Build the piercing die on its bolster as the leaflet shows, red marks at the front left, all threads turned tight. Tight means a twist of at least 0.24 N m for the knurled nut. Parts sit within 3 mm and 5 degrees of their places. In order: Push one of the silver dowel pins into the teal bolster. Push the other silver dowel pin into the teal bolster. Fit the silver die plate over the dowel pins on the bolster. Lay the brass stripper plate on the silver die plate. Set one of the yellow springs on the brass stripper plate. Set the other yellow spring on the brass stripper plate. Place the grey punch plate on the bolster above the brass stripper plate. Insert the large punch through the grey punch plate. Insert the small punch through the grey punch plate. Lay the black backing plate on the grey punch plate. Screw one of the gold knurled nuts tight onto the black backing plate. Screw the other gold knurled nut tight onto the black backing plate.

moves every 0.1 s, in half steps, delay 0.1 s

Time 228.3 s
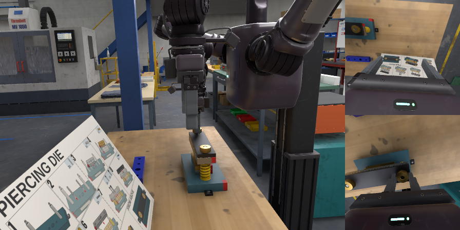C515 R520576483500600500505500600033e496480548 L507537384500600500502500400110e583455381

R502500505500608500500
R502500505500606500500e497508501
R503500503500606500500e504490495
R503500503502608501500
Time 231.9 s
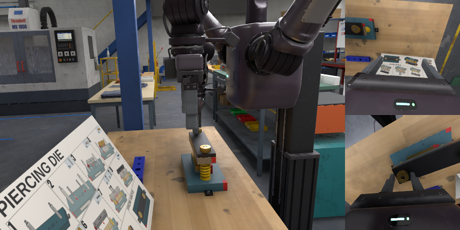C515 R520576483500600501473500404043e517452536 L507537384500600500502500400110e583455381

R503498503500460500500
R503500503500486500466
hold
hold
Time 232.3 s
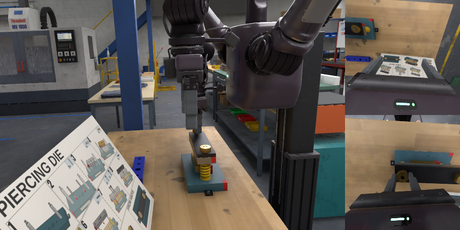C515 R520576483500600500518500402033e519450535 L507537383500600500502500400110e583455381

hold
hold
R503500503500530500500
R503500503500564500500
R503500503500590500500
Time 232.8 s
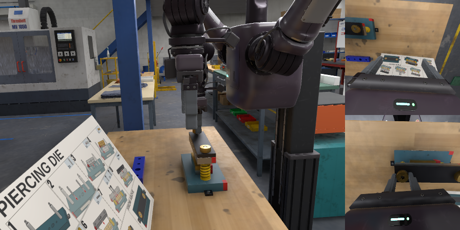C515 R520576483500600500509500400033e518450535 L507537384500600500502500400110e583455381

R503500503500608500500e478518513
R503500503500614500500
R503500503500616500500
R503500503500616500500e476522512
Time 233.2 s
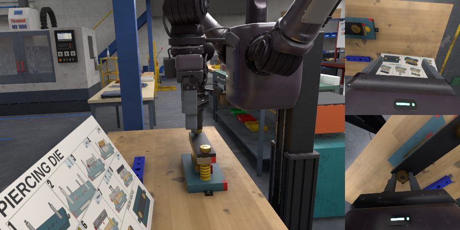C515 R520576483500600500437500422033e514454538 L507537384500600500502500400110e583455381

R503500503500616500500
R503500503500616500500
R501500503500616500500e479522509
R501500503500616500500
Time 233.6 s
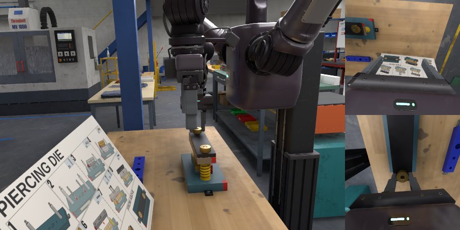C515 R520576483500600500400500501033e508460542 L507537384500600500502500400110e583455381

R501498503500616500500
R501498503500616500500e482524508
R501498503499616502500
R501498503499616502500
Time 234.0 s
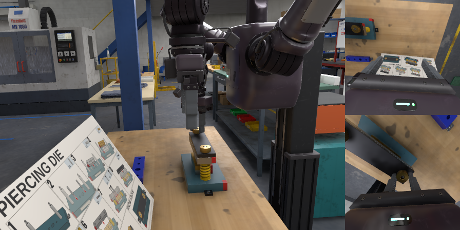C515 R520576483501600500438500578033e504465544 L507537384500600500502500400110e583455381

R501498503500616500500e487522506
R501498503500616500500
R501498503500616500500
R500498504500616500500e488522504
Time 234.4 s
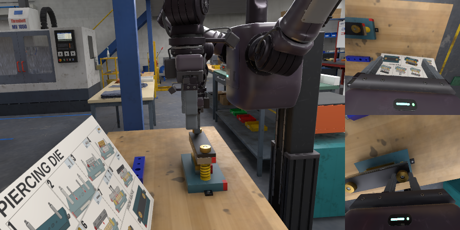C515 R520576483500600500522500597033e501470545 L507537384500600500502500400110e583455381

R500498504500616500500
R500498504500616500500
R500498504500616500500e493518502
R500498504500616500500
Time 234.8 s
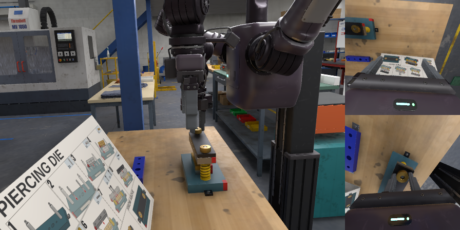C515 R520576483500600500590500544033e498476547 L507537383500600500502500400110e583454381

R502498505500612500510
R502498505500596500500
R502498505500574500500e496510499
R502498505500542500500
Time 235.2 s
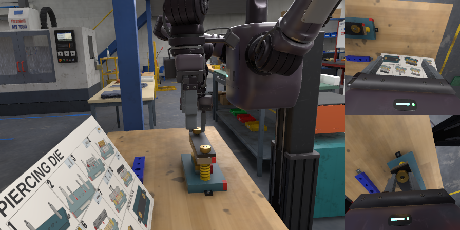C515 R520576483500600500593500463033e496481548 L507537384500600500502500400110e583455381

R502498505500508500500
R504498501500472500500
R502500501500440500500
R502500501500412500500
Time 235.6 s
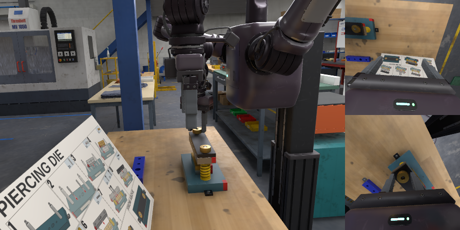C515 R520576484500600500589500455043e496480548 L507537384500600500501500400110e583454381

R502500501500392500500e510476495
R502498501500386500500
R504498501500384500500
R503500503500384500500e511476494
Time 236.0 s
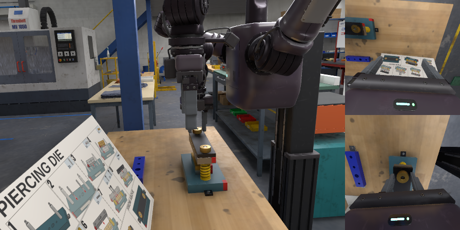C515 R520576483500600500598500519043e498476547 L507537384500600500502500400110e583455381

R501500503500384500500
R501498503500384500500
R502498501500384500500e513476494
R503498503500384500500
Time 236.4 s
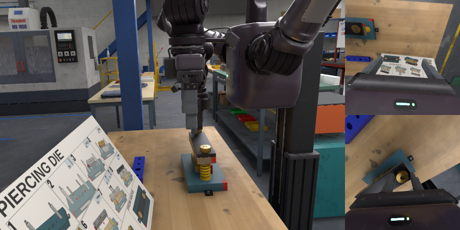C515 R520576483500600500536500593043e500471545 L507537384500600500502500400110e583455381

R503498503500384500500e516474493
R504500501498384499500
R501500503498384499500
R501498503500384500500e519474490
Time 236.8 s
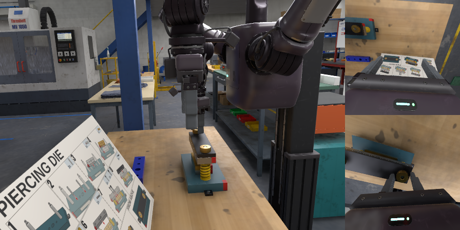C515 R520576483500600500450500587043e503466544 L507537384500600500502500400110e583455381

R501498503500384500500
R504500501500384500500
R504500501500384500500e520476486
R501498503498384499500
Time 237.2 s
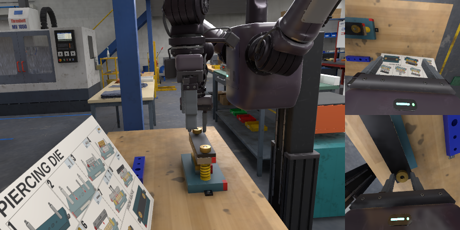C515 R520576483500600501401500515043e507461541 L507537384500600500502500400110e583455381

R501498503498384499500
R501498503500386500500e524476483
R501500503500384500500
R502500501500384500500
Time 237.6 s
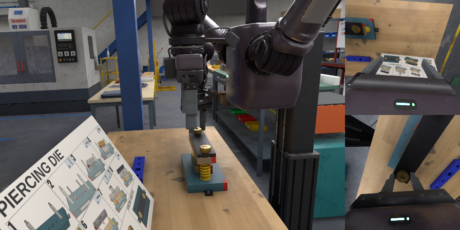C515 R520576483500600500426500433043e513455539 L507537384500600500502500400110e583455381

R503500503500388500460
R501498503500404500460e523482485
R501498503500426500460
R503498503500460500464
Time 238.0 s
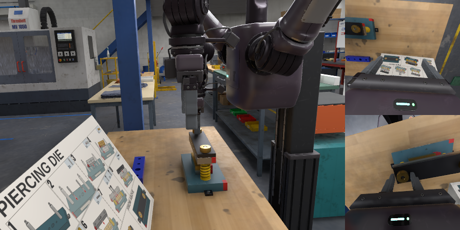C515 R520576483500600500492500400043e518451536 L507537384500600500502500400110e583455381

R503500503500488500500
hold
R503500503500500500500
hold
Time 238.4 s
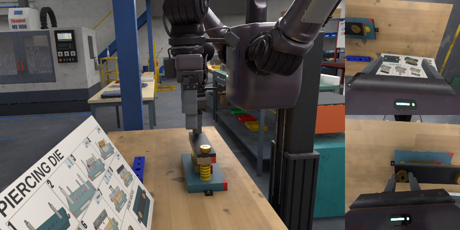C515 R520576483500600500518500402033e519450535 L507537384500600500502500400110e583455381

hold
R503500503500530500500
R503500503500562500500
R503500503500590500500e481514510
R503500503500608500500
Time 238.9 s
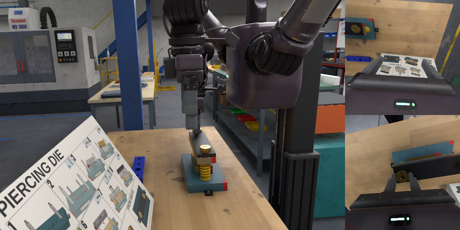C515 R520576483500600500486500401033e517451536 L507537384500600500502500400110e583455381

R503500503500614500500
R503500503500616500500
R503500503500616500500e479522511
R503500503500616500500
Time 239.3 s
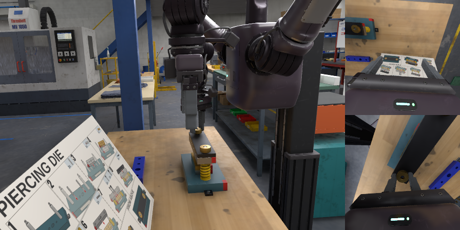C515 R520576483500600500415500448033e512456539 L507537384500600500502500400110e583455381

R503500503500616500500
R501500503500616500500e477524508
R501500503500616500500
R501498503500616500500
